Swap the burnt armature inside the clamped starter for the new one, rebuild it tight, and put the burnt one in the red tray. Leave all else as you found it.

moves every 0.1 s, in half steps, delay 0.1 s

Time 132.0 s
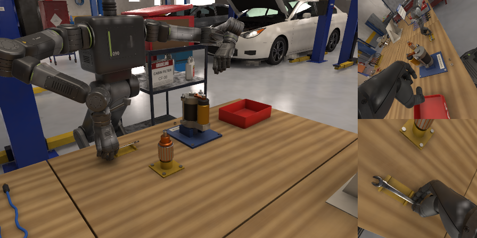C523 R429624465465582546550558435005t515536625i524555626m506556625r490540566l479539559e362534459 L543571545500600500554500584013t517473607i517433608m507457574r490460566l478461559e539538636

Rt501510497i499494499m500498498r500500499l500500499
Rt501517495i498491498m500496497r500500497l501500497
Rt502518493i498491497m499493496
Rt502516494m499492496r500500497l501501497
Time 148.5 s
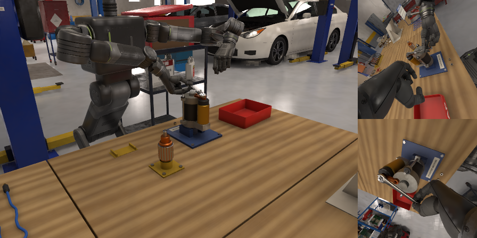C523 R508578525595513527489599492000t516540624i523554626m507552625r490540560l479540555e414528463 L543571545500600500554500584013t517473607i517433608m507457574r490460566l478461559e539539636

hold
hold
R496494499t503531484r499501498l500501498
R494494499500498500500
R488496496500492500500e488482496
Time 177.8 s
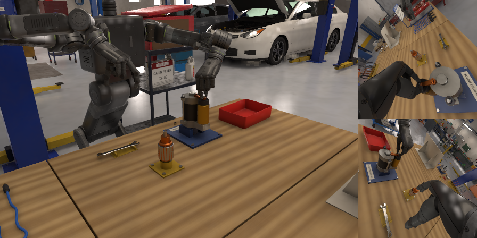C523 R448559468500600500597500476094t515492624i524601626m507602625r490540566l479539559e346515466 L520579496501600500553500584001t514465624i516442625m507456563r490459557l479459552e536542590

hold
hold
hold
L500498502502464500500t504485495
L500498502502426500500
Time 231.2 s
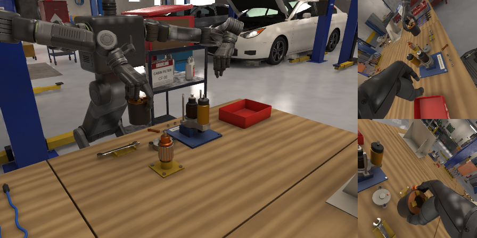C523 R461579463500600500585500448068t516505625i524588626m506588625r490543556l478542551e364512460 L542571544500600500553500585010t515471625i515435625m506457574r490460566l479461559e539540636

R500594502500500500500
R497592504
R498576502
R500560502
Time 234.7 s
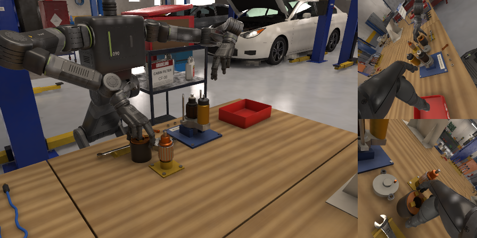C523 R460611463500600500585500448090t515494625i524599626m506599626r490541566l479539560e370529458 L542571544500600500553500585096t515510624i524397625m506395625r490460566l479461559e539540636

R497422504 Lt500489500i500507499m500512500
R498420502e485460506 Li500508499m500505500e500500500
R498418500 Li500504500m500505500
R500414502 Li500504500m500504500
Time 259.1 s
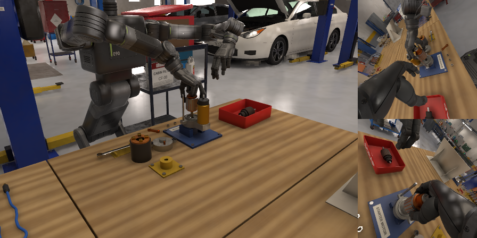C523 R510589510502600500596499473044t515517624i524576626m506577626r490543556l478542551e426512471 L543571545500600500553500585066t515494624i524413625m506413626r490460566l479461560e540534637

R498504500
R498508500
R498506502
R496508501
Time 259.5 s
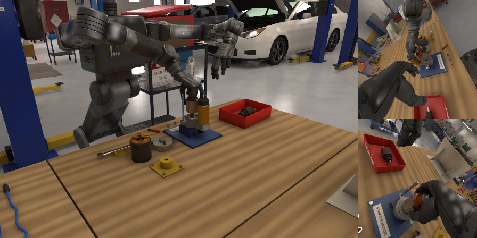C523 R510592510502600500596499473044t515517624i524576626m506576626r490543556l478542551e427513471 L543571545500600500553500585066t515494624i524413625m506413626r490460566l479461560e540534637

R496512499
R496518499
R496516499
R498506502
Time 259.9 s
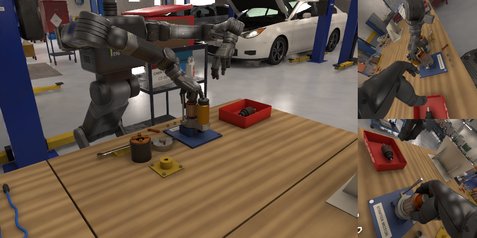C523 R510596510502600500596499473044t515517624i524576626m506576626r490543556l478542551e427516471 L543571545500600500553500585066t515494624i524413625m506413626r490460566l479461560e540534637

hold
R496492499
hold
R496498499t502521496i499489498m500489497
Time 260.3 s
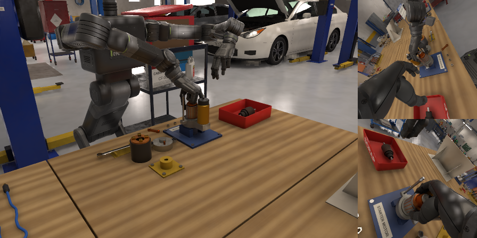C523 R510598510502600500596498473044t515517624i524576626m506577626r490543556l478542551e428517471 L543571545500600500553500585066t515494624i524413625m506413626r490460566l479461560e540534637

Rt500507499i500496499m500496499
Rt500499500i500501500m500501500
R498498500500498500500t500499500i500502500
Rt500499500i500502500m500502500
Rt500498500i500502500m500502500
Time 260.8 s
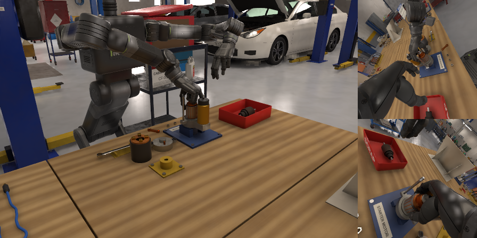C523 R510597510502600500596498474048t515515625i524577626m506578626r490543556l478542551e428518471 L543571545500600500553500585066t515494624i524413625m506413626r490460566l479461560e540534637

R496494499t500495500i500505500m500506500r500499501l500499501
R496468499t500492500i500508500m500508500r500499502
R496438499t500494500m500506500r500500505l501498505
R496420501r500499504l501499503
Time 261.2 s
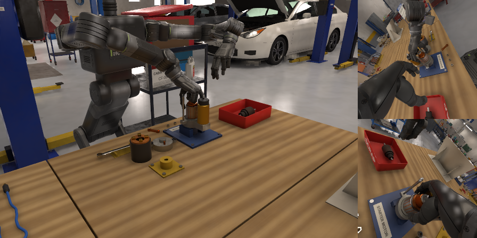C523 R510595510502600500597498474058t515510625i524583626m506584626r490542557l478541551e427516471 L543571545500600500553500585066t515494624i524413625m506413626r490460566l479461560e540534637

R496416501r500499507l501499506
R496416501
R494422497r500499505l500499504e481450505
R479446480502504500500t500501500r500500502e468462495
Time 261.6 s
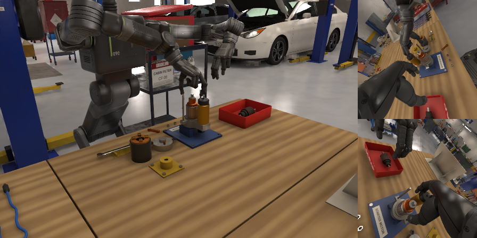C523 R510578510502600500596498474065t515507625i524586626m506586626r490541564l479540558e424505472 L542571545500600500553500585066t515494624i524413625m506413626r490460566l479461560e540534637

R458470461502508500500t500497500i499504500m500503500r500500501
R433488437500510502500t500492500i499509500m500509500
R416494420500512502500t500488500i500512500m500512500
R407498412500516502500
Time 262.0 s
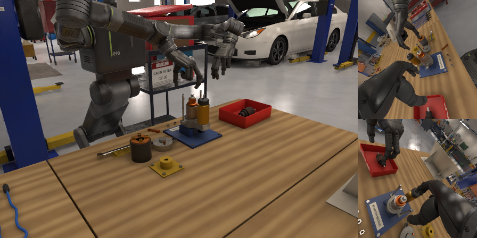C523 R502571503502600500595499469071t515504625i524590626m506590626r490540566l478539559e413500468 L543571545500600500553500585066t515494624i524413625m506413626r490460566l479461560e540534637

R405500410500516500500
R405500410500516500500e386508478
R407502412500514502500
R410512415500514502500
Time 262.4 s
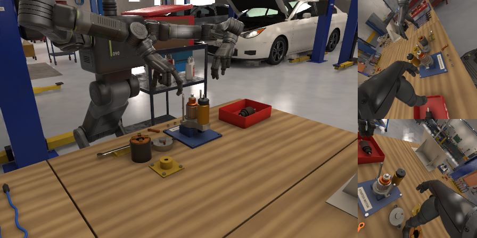C523 R482571484502600500591499459090t515494625i524599626m506599626r490540566l478539559e389502461 L542571545500600500553500585066t515494624i524413625m506413626r490460566l479461560e540534637

R412530417500514502500
R429552434500512502500
R451568454500508502500
R470580473500506502500e485532496
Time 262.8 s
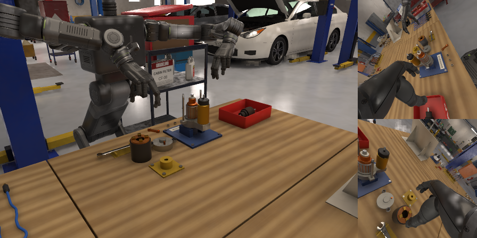C523 R466575469501600500587499451090t515494625i524599626m506599626r490540566l478539559e368509460 L542571545500600500553500585066t515494624i524413625m506413626r490460566l479461560e540534637

R484584485e501532494
R493580495e507548491 Le500496500
R496572499e509552491
R498540500e507530495
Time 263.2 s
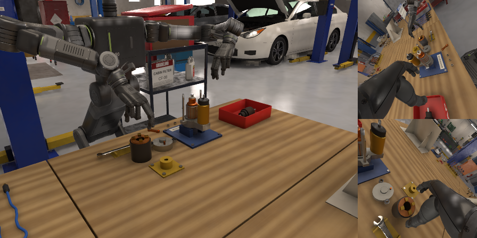C523 R460595463499600501585501448090t515494625i524599626m506599626r490540566l478539559e367518459 L542571545500600500553500585066t515494624i524413625m506413626r490460566l479461560e540534637

hold
hold
hold
hold
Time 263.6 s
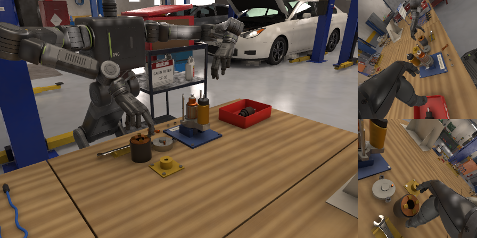C523 R460600463500600500585500448090t515494625i524599626m506599626r490540566l478539559e368522458 L542571545500600500553500585066t515494624i524413625m506413626r490460566l479461560e540534637

hold
R500500502
R502500502
hold
hold
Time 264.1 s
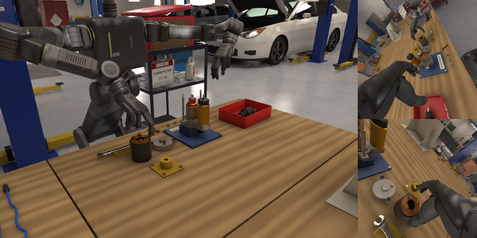C523 R460600463500600500585500448090t515494625i524599626m506599626r490540566l478539559e368522458 L542571545500600500553500585066t515494624i524413625m506413626r490460566l479461560e540534637

hold
R496514497
R497530495498502500500
R496538497
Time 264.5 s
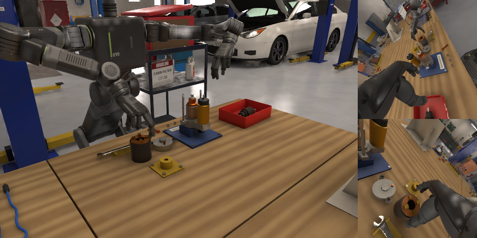C523 R460603463500600500585500448090t515494625i524599626m506599626r490540566l478539559e368523458 L542571545500600500553500585066t515494624i524413625m506413626r490460566l479461560e540534637

R498536500
R498538502
R500534502
R500520502
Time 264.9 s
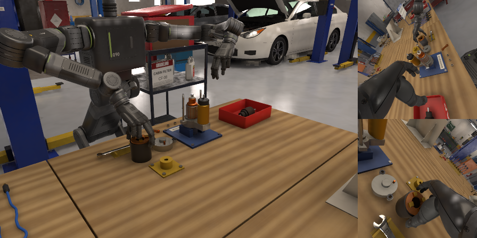C523 R460611463500600500585500447090t515494625i524599626m506599626r490540566l478539559e370527457 L542571545500600500553500585066t515494624i524413625m506413626r490460566l479461560e540534637

R498506502t500502500i500498500m500498500
Rt500504500i500496500m500496500
Rt500504500i500496500
Rt500504500i500496500m500496500
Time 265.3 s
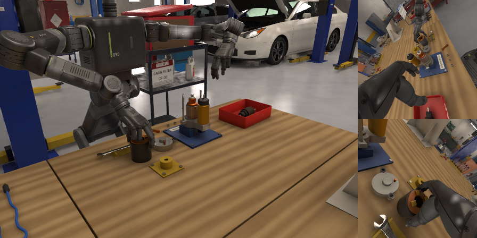C523 R460613463500600500585500447084t515497625i524596626m506596626r490540566l478539559e371529457 L542571545500600500553500585066t515494624i524413625m506413626r490460566l479461560e540534637

Rt500504500i500496500m500496500
R500498500t500504500i500496500m500496500
Rt500503500i500496500m500495500
Rt500503500i500496500m500495500
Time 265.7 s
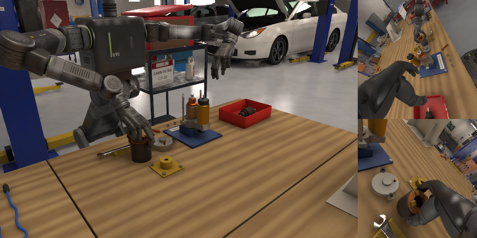C523 R460613463500600500585500447074t515502625i524591626m506591626r490540566l478539559e371529457 L542571545500600500553500585066t515494624i524413625m506413626r490460566l479461560e540534637

Rt500499500i500496500m500495500
Rt500504500i500498500m500498499
Rt501518500i499493500m500493499r500500498l501501498
Rt501531498i499487500m500487498r500500497
Rt502533497i499485500m500485498l501500497
Rt502533496i499483499m500483497r500500497l500500498
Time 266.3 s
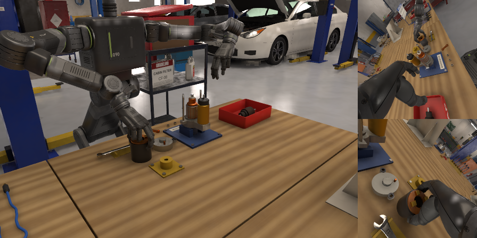C523 R460613463500600500585500447069t515505625i524589625m506588625r490540564l479540558e371529457 L542571545500600500553500585066t515494624i524413625m506413626r490460566l479461560e540534637

Rr500500497l500500498
Rr500500497l500500498
Rr500500497l501501498
R498494502
R498482502r500501497l500501498
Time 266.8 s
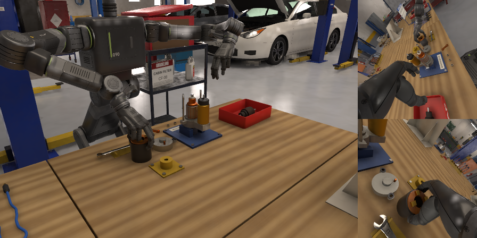C523 R460613463500600500585500447068t515505625i524588625m506588625r490540560l479540555e371529457 L542571545500600500553500585066t515494624i524413625m506413626r490460566l479461560e540534637

R500466502
R502438500
R500414502t503533495r499501498l500501498e481460505
R500402502e481452507 Le500494498
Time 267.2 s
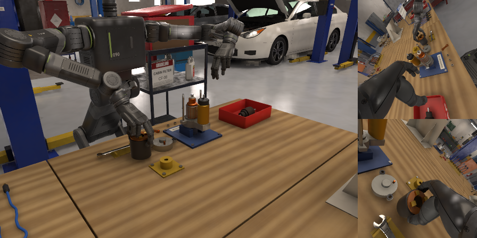C523 R460608463500600500585500447068t515505625i524588625m506588625r490541557l479541553e369526458 L542571544500600500553500585066t515494624i524413625m506413626r490460566l479461560e540534637

R499400504e483452507 Le500496498
R501406504e483458507
R505400505500498500500e489460508
R510406512500496500500e497462508
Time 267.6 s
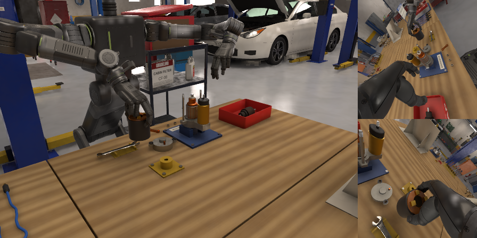C523 R460588463500600500585500447068t516505625i524588625m506588625r490542556l478542551e365517459 L542571545500600500553500585066t515494624i524413625m506413626r490460566l479461560e540533637

R519406521500494500500e509462506
R529414533500492500500e526462504
R542422541500490500500e542454505
R554436555500486500500e560454505
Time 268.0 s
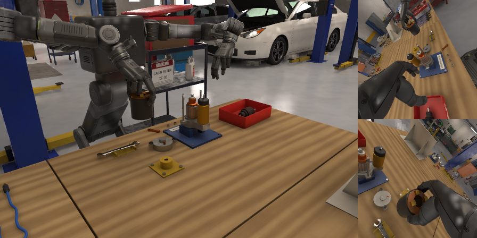C523 R464570467500600500587500450068t516505625i524588625m506588625r490542556l478542551e367509460 L542571545500600500553500585066t515494624i524413625m506413626r490460566l479461560e540533637

R566446567500484500500e576458506
R579464579500480498500t501532496i498483499r500501500e592466508
R586480586500478498500e601474512
R589490591500476500500e612480520
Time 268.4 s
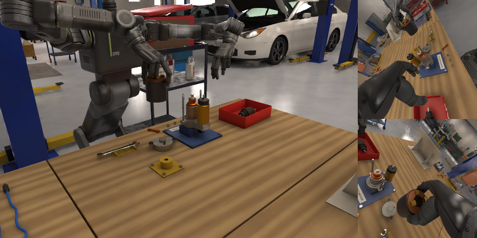C523 R478561479500600500592500461068t516505625i524588625m506588625r490542556l478542551e382501461 L542571545500600500553500585066t515494624i524413625m506413626r490460566l479461560e540533637

R589492589500476500500e609486525
R584494584500478498500e603492530
R575492577500480498500e588498530
R559492562500484498500e572500530
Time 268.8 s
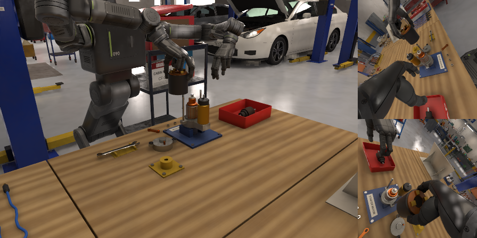C523 R498560498499600500597501477068t516505625i524588625m506588625r490543556l478542551e405498466 L543571545500600500553500585066t515494624i524413625m506413626r490460566l479461560e540534637

R547494550500488498500e557502525
R528500531500492498500e538502518
R514504516
R503502505500498498500
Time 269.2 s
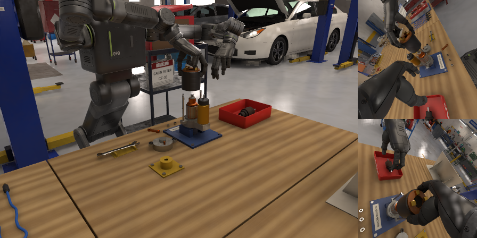C523 R509561508499600500599501486068t516505625i524588625m506588625r490543556l478542551e418498471 L543571545500600500553500585066t515494624i524413625m506413626r490460566l479461560e540533637

Rt500532496
hold
hold
hold
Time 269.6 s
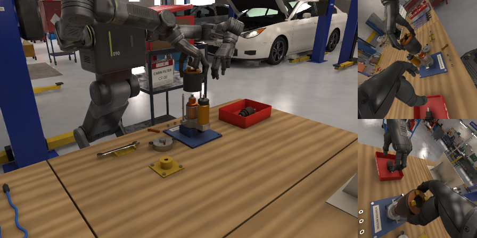C523 R510562509500600500599500488068t515505625i524588625m506588625r490543556l478542551e419498471 L543571545500600500553500585066t515494624i524413625m506413626r490460566l479461560e540533637

hold
R496494499
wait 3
R494500499
R494510499502500500500
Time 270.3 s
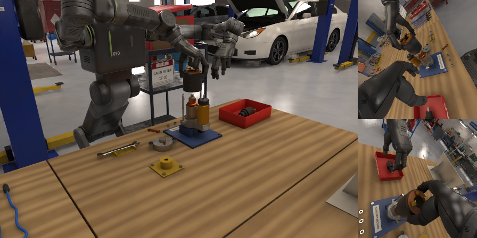C523 R510562509500600500599500488068t515505625i524588625m506588625r490543556l478542551e419499471 L543571545500600500553500585066t515494624i524413625m506413626r490460566l479461560e540533637

R494522499
R496530499
R496534499
R498536502
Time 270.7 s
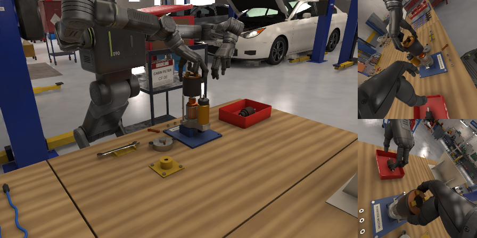C523 R509568509500600501599501488068t515505625i524588625m506588625r490543556l478542551e419501470 L543571545500600500553500585066t515494624i524413625m506413626r490460566l479461560e540533637

R498540502
R496542501
R496540499
R496538499
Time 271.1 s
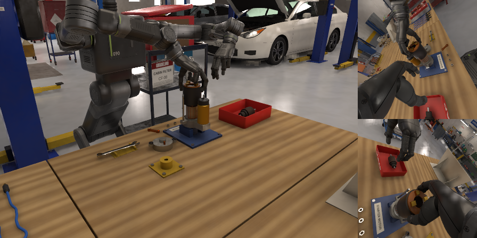C523 R510577509500600501599500488068t515505625i524588625m506588625r490543556l478542551e421507470 L543571545500600500553500585066t515494624i524413625m506413626r490460566l479461560e540533637

R496534499
R496530499
R498522500
R498516502
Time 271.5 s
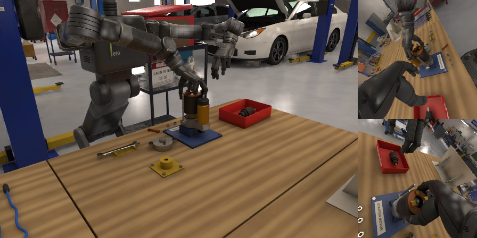C523 R510586509500600501599500488068t515505625i524588625m506588625r490543556l478542551e423512469 L543571545500600500553500585066t515494624i524413625m506413626r490460566l479461560e540533637

R498512502
R496510501
R496510499
R498508500
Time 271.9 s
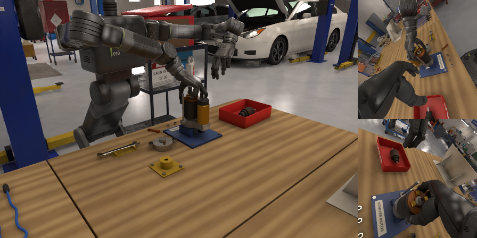C523 R510591509500600501599501488068t515505625i524588625m506588625r490543556l478542551e424515469 L543571545500600500553500585066t515494624i524413625m506413626r490460566l479461560e540533637

hold
R496496501
hold
hold
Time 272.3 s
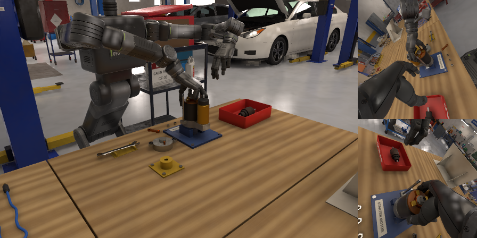C523 R510593509500600501599500488068t515505625i524588625m506588625r490543556l478542551e424517469 L543571545500600500553500585066t515494624i524413625m506413626r490460566l479461560e540533637

R496498501t501525498i499488500m500488499
Rt500508500i500496500m500496500
Rt500499500i500501500m500501500
R498498500t500499500i500501500m500501500
Rt500498500i500502500m500501500e503492505
Rt500498500i500502500m500502500
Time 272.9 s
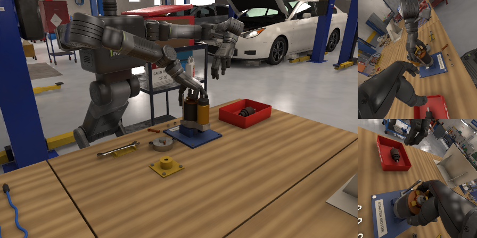C523 R510593509500600501599500488073t515502624i524590625m506590625r490543556l478542551e424517469 L543571545500600500553500585066t515494624i524413625m506413626r490460566l479461560e540533637

Rt500495500i500505500m500505500r500499501l500499501
Rt501492500i500508500m500509500r500497503
Rr500498506l501498505
Rt500497500l501499504
